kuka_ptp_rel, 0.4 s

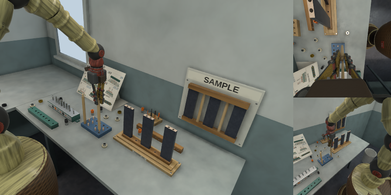R joints 8 6 22 105 0 47 92, 526 -70 252, 0 -1 -100, -98 18 0, 14. Torso joints 250. Base. Camera -218 -688 812, 80 35 -48, 44 -89 9

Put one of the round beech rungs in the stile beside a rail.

PTP_REL {A1 8.49, A2 -0.55, A3 -3.09, A4 -3.32, A5 0.50, A6 7.18, A7 -31.75}
GRIP(0.4)
